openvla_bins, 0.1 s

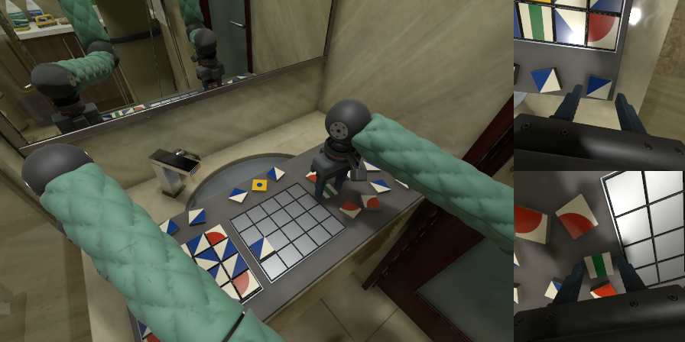R 192 47 622, 3 71 70, -90 33 -30, 54. L -295 150 505, 3 71 70, -89 34 -31, 54. Camera 510, -3 -71 -70

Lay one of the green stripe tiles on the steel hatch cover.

128 129 129 128 128 128 125 128 128 128 128 128 128 124
